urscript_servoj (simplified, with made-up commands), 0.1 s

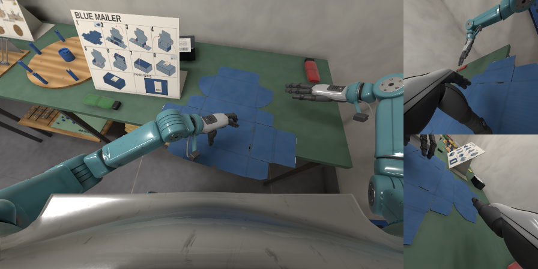R joints 22 39 10 84 72 -80 -54, 496 -410 872, 10 9 -99, 72 69 13, 28, tips 56 104 74, 27 140 101, 4 153 102. L joints 34 21 -61 114 31 -50 14, 378 -79 868, 7 -34 -94, -52 79 -33, 96, tips 15 12 123, 21 -104 125, 4 -106 125. Torso joints 313. Base. Head 0 63. Camera 129 0 1348, 45 0 -89, 0 -100 0
right: servoj([0.3774, 0.6878, 0.1803, 1.4655, 1.2553, -1.3893, -0.9451])
right: rq_move(180)
right: set_thumb([0.056, 0.104, 0.074])
right: set_index([0.027, 0.140, 0.101])
right: set_middle([0.004, 0.153, 0.102])
left: servoj([0.5872, 0.3691, -1.0595, 1.9926, 0.5325, -0.8772, 0.2398])
left: rq_move(0)
left: set_thumb([0.015, 0.012, 0.123])
left: set_index([0.021, -0.104, 0.125])
left: set_middle([0.004, -0.106, 0.125])
set_torso([0.313])
set_base([0.000, 0.000, 0.0000])
set_head([0.0006, 1.1002])

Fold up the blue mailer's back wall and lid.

right: servoj([0.3496, 0.6684, 0.1822, 1.4369, 1.2477, -1.3511, -0.9844])
right: rq_move(181)
right: set_thumb([0.055, 0.103, 0.075])
right: set_index([0.027, 0.143, 0.097])
left: rq_move(37)
left: set_thumb([0.015, 0.000, 0.124])
left: set_index([0.021, -0.093, 0.126])
left: set_middle([0.004, -0.094, 0.125])
set_head([0.0000, 1.0986])
